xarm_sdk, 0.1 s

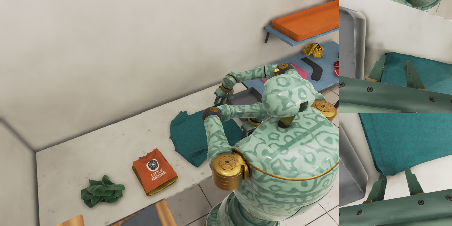R 595 -181 840, 13 22 -97, 10 97 23, 40. L 296 -145 838, 2 16 -99, 9 98 16, 40. Base. Camera -152 554 1914, 59 -29 -75, -50 -86 -6
right.set_servo_cartesian([595.1, -180.5, 839.6, 166.6, 5.7, 172.9])
right.set_gripper_position(306)
left.set_servo_cartesian([295.9, -144.8, 838.4, 170.8, 0.1, 174.5])
left.set_gripper_position(306)
base.move(0.0, 0.0, 0.0)

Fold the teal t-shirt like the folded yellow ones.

right.set_servo_cartesian([595.7, -180.9, 860.6, 169.7, 5.1, 173.2])
left.set_servo_cartesian([295.8, -142.6, 859.0, 172.9, 0.2, 174.4])
base.move(0.1, -0.1, 0.0)
